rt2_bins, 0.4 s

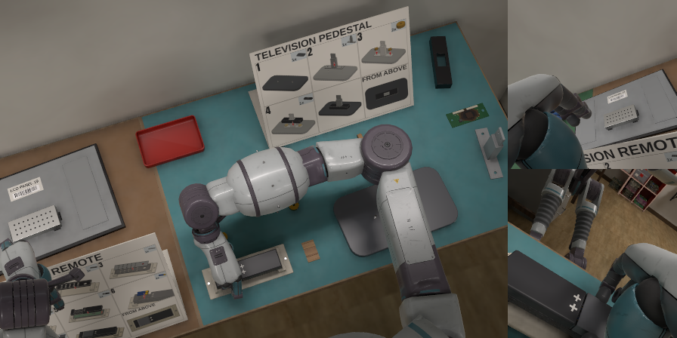R 576 -12 27, 0 0 -100, -94 34 0, 25, tips 25 27 133, 25 90 135, 9 55 78. L 740 330 336, 0 0 -100, -100 0 0, 119, tips 21 14 152, 30 -130 154, 6 -130 154. Base. Camera 156 164 1757, 32 -21 -92, -61 -79 -3

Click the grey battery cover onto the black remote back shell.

0 128 128 133 128 128 128 234 128 128 128 128 128 128 128 128 128 128 128 128 128 128 128 0 128 128 128 128 128 128 128 128 128 128 128 128
